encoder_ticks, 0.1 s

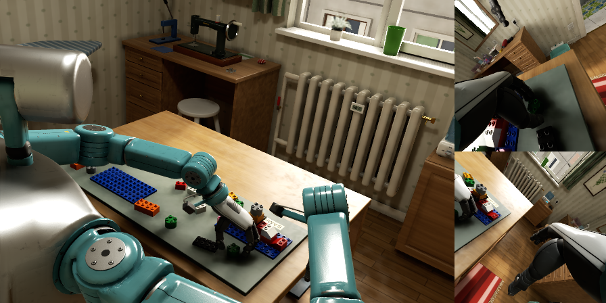R joints 116 87 -92 119 -103 70 -146, 480 -403 162, 0 0 -100, 100 0 0, 96, tips 15 -12 123, 21 106 124, 4 106 125. L joints 88 -3 -85 72 68 -55 14, 515 -169 34, 0 -1 -100, -45 89 -1, 43, tips 15 -18 124, 21 -76 126, 4 -76 126. Torso joints 234. Camera -209 -617 750, 73 50 -47, 61 -79 9
3366,3041,1001,3402,874,2839,389,96,15,-12,123,21,106,124,4,106,125,3054,2009,1080,2867,2820,1423,2210,43,15,-18,124,21,-76,126,4,-76,126,234

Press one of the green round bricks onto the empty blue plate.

3366,3041,1000,3402,874,2839,389,96,15,-12,123,21,106,124,4,106,125,3054,2008,1080,2867,2821,1423,2210,29,15,-27,124,21,-66,126,4,-67,126,234
